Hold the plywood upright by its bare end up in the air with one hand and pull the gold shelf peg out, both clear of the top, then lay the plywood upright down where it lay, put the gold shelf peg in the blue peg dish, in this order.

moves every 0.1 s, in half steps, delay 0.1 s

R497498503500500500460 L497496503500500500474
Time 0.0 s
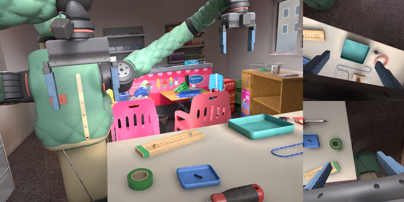C514 R464526354500600500405500469110e341490333 L578508441500600501595500531110e561469566

R502500509500498500460 L490502498498508501500
R508502517500498500460 L477512490496518501500
R517504527500496500460 L463524483496528501500
R525508537500496500460 L452532479496532501500
R528510541500496500463 L447538476494534502500
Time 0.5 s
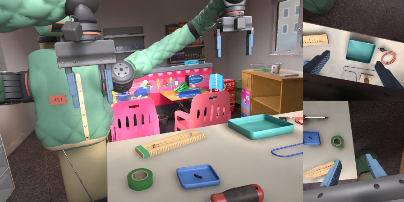C514 R467528358500600500406500467049e344491333 L573512438499600498599501516110e564473565

R528512541499496498500 L446542474493536503500
R525512541499496498500 L447544476493536503500
R525512541500496500500 L448544477494534502500
R527514540500496500500 L450544479494534502500
R528516541502496499500e545504505 L451546478494534502500
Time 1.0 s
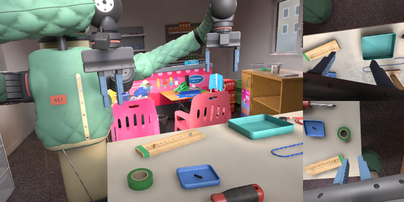C514 R475532369500600500407499463023e354491333 L559525432495600494598504483084e571485561

R527516543502496499500e545504505 L451548478494534502500
R525514541500496500500 L452550479494536502500
R526516538499496498500 L455548482494534502500
R527518540499494498500 L455552482493534503500
R525518541500494500500 L456552481493534503500
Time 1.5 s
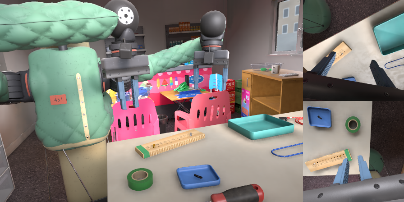C514 R483537380500600500408500460023e365492334 L547539426490599491588504452084e578496554

R525520541500496500500 L458554483494536502500
R527522540502496499500 L459556481494536502500
R526520538502496499500 L461554483494534502500
R522520536500496500500 L462554485493534501500
R520520535499496498500 L466552486493534501500
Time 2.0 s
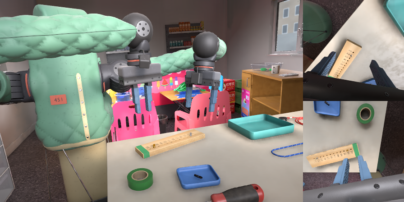C514 R491543390500600500410500456023e376494336 L536555421484598489567503426084e583507547

R520518531499496498500 L471546490494532502500
R513514523500496500500 L479532494494526502500
R506508513 L485518497496518501500
R499502506
L497496500500502500500
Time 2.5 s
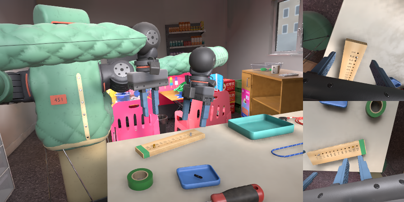C514 R495548396500600500412500453023e384496338 L531565418480597489547500412084e586513542

hold
hold
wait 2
R497494503 L497494503
hold
hold
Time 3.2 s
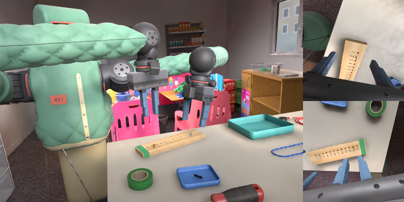C514 R495548396500600500412500453023e384496338 L531565418480597489547500412084e586514542

hold
L498522501
L500546500
L500550500
L498542501
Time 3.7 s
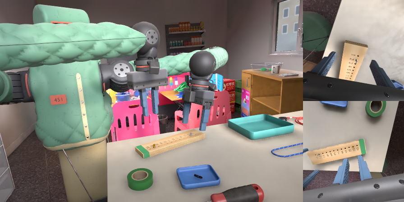C514 R495547396500600500412500453023e384496338 L531568418480597489547500412084e586514542

L497528503
L498512501
L498502501
hold
hold
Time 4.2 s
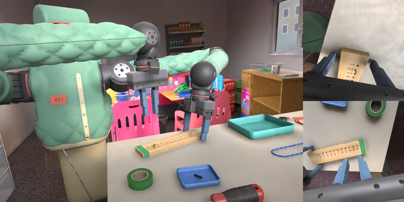C514 R495547396500600500412500453023e384496338 L531577418480597489547500412084e586514542

L498496501500500500460
L498496501500500500460
L498496501500500500460
L498496501500500500460
L498496501500500500460
L498496501500500500490
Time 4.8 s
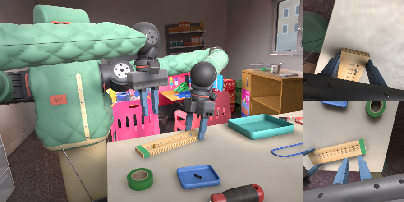C514 R495547396500600500412500453023e384496338 L531577418480597489547500412060e586514542

L497494500500500500490
L496488501500500500490
L497478503
L498460501
L498444501
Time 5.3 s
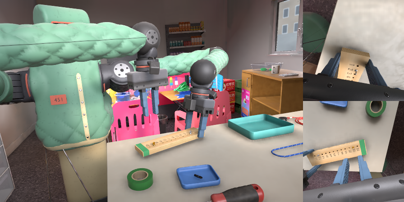C514 R495548396500600500412500453023e384496338 L531575418480597490547500412060e586514542

L497438500
L497438500
L497448500
L498458501
L498476501
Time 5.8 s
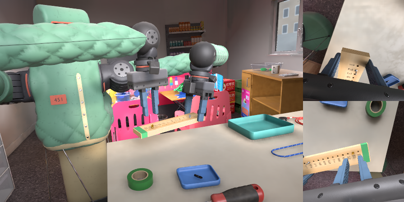C514 R495547396500600500412500453023e384496338 L531560418480597490547500412060e586514542

hold
hold
hold
hold
R499512498
R502526499502500499500
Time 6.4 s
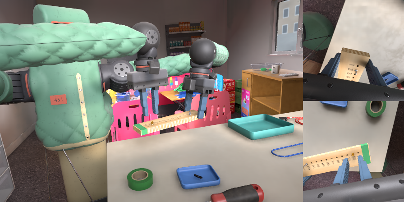C514 R495548396500600500412500453023e384496338 L531559418480597490547500412060e586514541

R500532500
R498524501
R498516501e504510499
hold
R497500503
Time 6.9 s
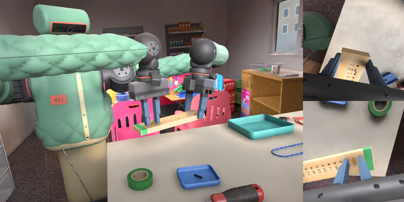C514 R496555396500600501412501453023e384500337 L531559418480597490547500412060e586515541

R497498503500498500478
hold
hold
hold
hold
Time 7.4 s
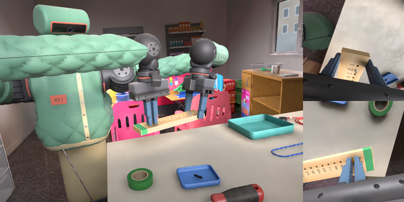C514 R496555396500600501412501452007e384500337 L531559418480597490547500412060e586515541

hold
R497496500500508500500
R497496500500546500500 L497496500500500500500
R498496501500588500500 L498496501500500497500
R498494501500606500500 L498496501502500496500
R497492503500610500500e503466510
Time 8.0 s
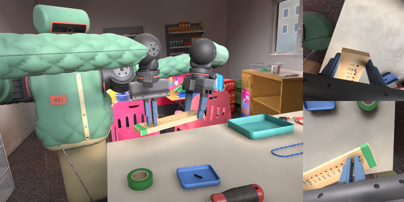C514 R496555396500600501401500484006e384498337 L531559418481598490547500412060e586515541

R497494503500610500500 L497498503502500496500
R498494501499610498500 L498496504503498495500
R498494501500612500500
R497494500500610500500e506464513 L498500501502500496500
R497494500500610500500 L498500501503500495500
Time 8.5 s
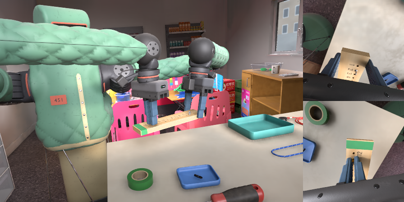C514 R496555396500600500436500577006e383488340 L531558418482598491547500412060e587517540

R497494503500610500500 L500498503503500495500
R497494503500610500500
R497494503500608500500e508458519 L500498503503500495500
R496494501500612500500
R497494500500612500500 L498498501502498493500
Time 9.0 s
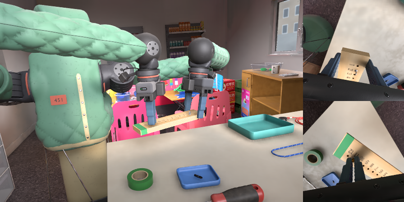C514 R496555396500600500533500594006e382476344 L531558418484598492547500412060e588520538

R497494500501612502500
R497494503501610502500e514452530
R497494503500608500500 L500498503503500495500
R497494503500596500500
R498494501500516500500 L498498501503498495500
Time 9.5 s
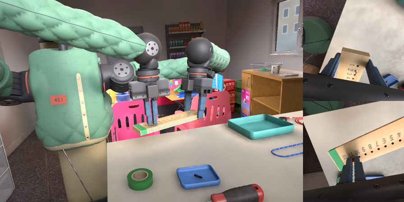C514 R496554396500600500598500518006e383461352 L531558418486599493547500411060e588522536

R498494501500434500500 L498498501
R497496500500398500500 L498500501502500496500
R497496500500388500500 L498498501502498496500
R497494503500392500500e506554475 L500498503503498495500
R497496503500392500500 L500498503
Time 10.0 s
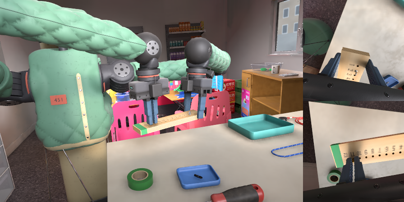C514 R496554396500600500579500561006e383469348 L531558418488599494547500412060e589525534

R497496503500388500500 L500498503501500494500
R496496501499388498500 L498498501501500494500
R496494501499388498500e506550482 L498498501503500495500
R497496500500392500500 L498498504
R498496501500392500500 L500498503503498495500
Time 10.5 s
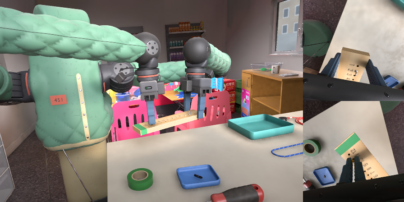C514 R496554396501600500488500599006e382482342 L531558418491599495547500412060e589528532

R498496501500390500500
R497494503500388500500e511540491 L500498503503500495500
R497494503500388500500
R497494503500390500500
R496496501500390500500 L497498503502500493500
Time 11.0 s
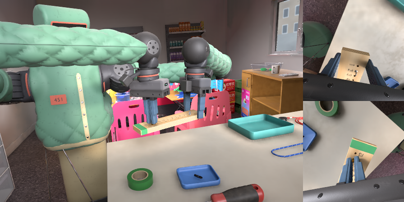C514 R496554396501600500408500540006e383492339 L531558418493600497547500412060e590530530

R497496500499390498500e509536495 L498498501
R498496501499390498500
R498494501500390500500 L500498503502500496500
R497494503500388500500 L498496504503500495500
R497498503500392500500
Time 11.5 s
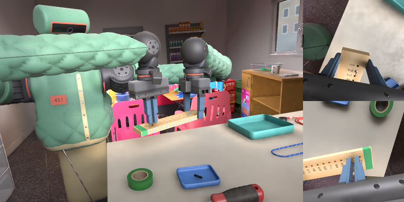C514 R496554396501600501419501441006e384502337 L532559419496600498547500412060e590533528

R498498501499408498500e510522500 L497496500502500499500
R498496501500484500500
R497492503500566500500
R497492503500602500500 L497494503500500497500
R497494503500608500500
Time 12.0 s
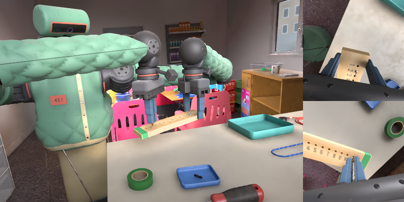C514 R496553396500600501444501417006e384504336 L532559419498600500547501412060e590536525

R497494500500608500500e503472507 L497496500
R498492501500604500500 L497496500502500499500
R498494501500562500500
R498496501500522500500
hold
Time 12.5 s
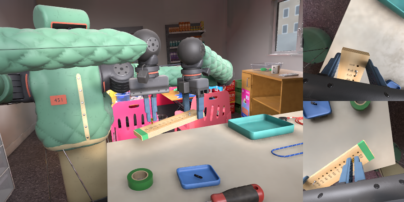C514 R496552396501600500400501491006e383496338 L532559419501600501547500412060e591539522

L498496501
L498498501
R496490501 L497510500497500503500
R497484497502500499500 L496524501497500505500
R510486477507500499500 L496536501497500505500
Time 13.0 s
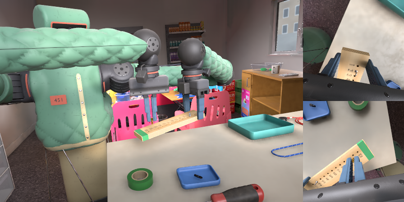C514 R496552396500600500400500492006e383496338 L532560419500600500547500412060e591537524

R524496453514500501500 L497546500495500507500
R536510433520500502500 L496550498495500507500
R542520425520500502500 L497548500495500507500
R542528422520500502500 L497538500
R541530426518500501500e523554500 L498526501497500503500
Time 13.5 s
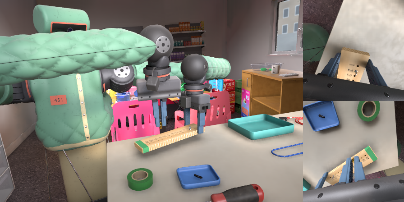C514 R503553382499599514400500492006e383505336 L531573418495600497547500412060e589529532

R541536426520500499500e528552503 L497514503
R537536431518500501500e533556506 L497502503500500500524
R530532442517500502500e536550510
R522524457513500500500e530538509 L498498501500500500500
R511510481507500499500 Le502504496
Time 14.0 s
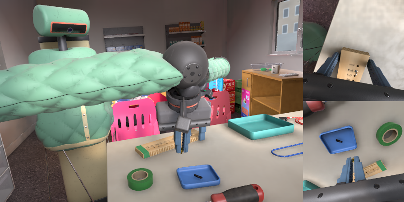C514 R514563362497595532400500492006e389518336 L531578418494600496547500412081e589528534

R502500496
hold
hold
hold
hold
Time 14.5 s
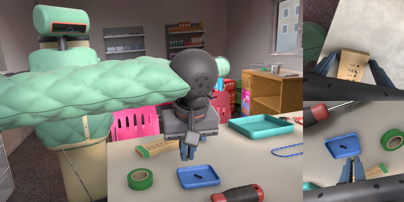C514 R516565360498594535400500492006e390520337 L531577419493600496547500412084e589527534

hold
R497516503 L498472501
R498536504 L500444503
R498542504 L507420505
R497534503 L512408508
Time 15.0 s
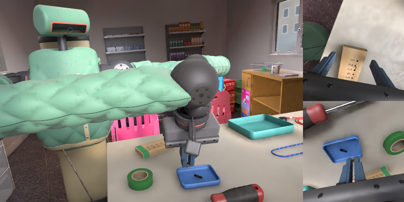C514 R516570360497594535400500492006e390522337 L532570419493600496547500412084e589527534

R497518503 L512416508
R498504501500500500510 L509434508
R498498501500500500509 L504464505
R498498501 L501488502
hold
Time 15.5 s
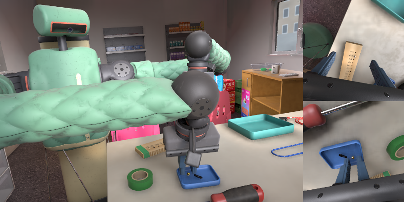C514 R516574360497593536400500492016e390525337 L535554420493600496547500412084e589525534

R498494501
R497474503 L497496503
R497448503
R497418500
R497400500500500500525
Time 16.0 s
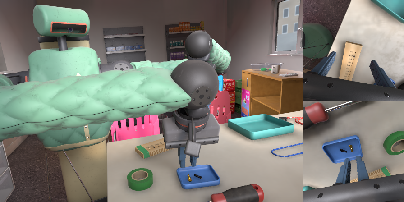C514 R516567360497593535400500492015e390522337 L535554420493600496547500412084e589525534

R498408501
R497424503
R497460503
hold
hold
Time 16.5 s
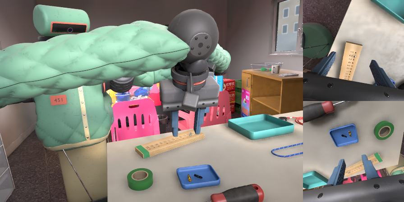C514 R516549360497594535400500492040e391512338 L535554420493600496547500412084e589525534

hold
hold
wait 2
R497496500
hold
hold
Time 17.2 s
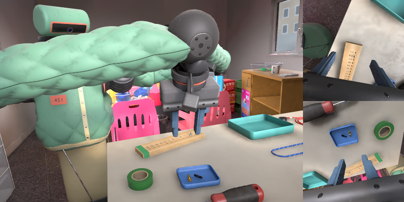C514 R516549360497593536400500492040e391512338 L535554420493600496547500412084e589525534

hold
hold
hold
hold
hold
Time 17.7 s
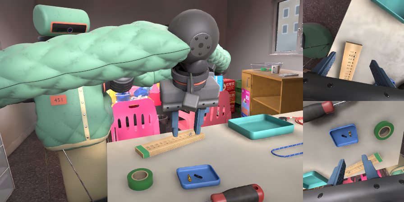C514 R516549360497593536400500492040e391512338 L535554420493600496547500412084e589525534

hold
hold
hold
hold
hold
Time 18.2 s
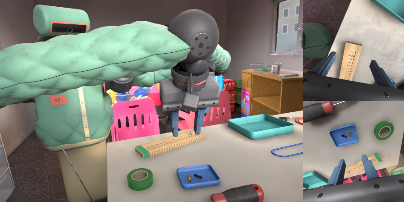C514 R516549360497593536400500492040e391512338 L535554420493600496547500412084e589525534

done
